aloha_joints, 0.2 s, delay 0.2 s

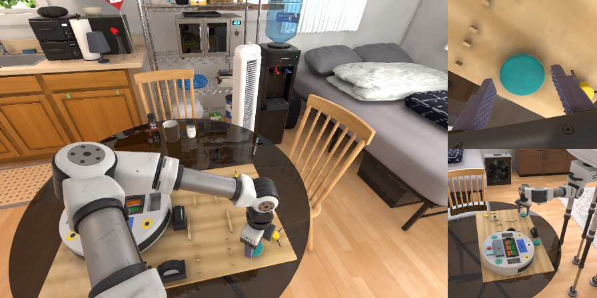R joints -21 102 107 130 91 69 -142, 514 -238 46, 0 0 -100, 57 -82 0, 66. Torso joints 592. Base. Camera 251 -32 656, 73 -30 -61, -37 -93 0
[-0.358, 1.786, 1.870, 2.267, 1.588, 1.203, -2.483, 0.60, 0.592, 0.000, 0.000, 0.000]

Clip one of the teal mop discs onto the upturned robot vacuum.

[-0.351, 1.773, 1.892, 2.261, 1.612, 1.193, -2.488, 0.60, 0.592, 0.000, 0.000, 0.000]
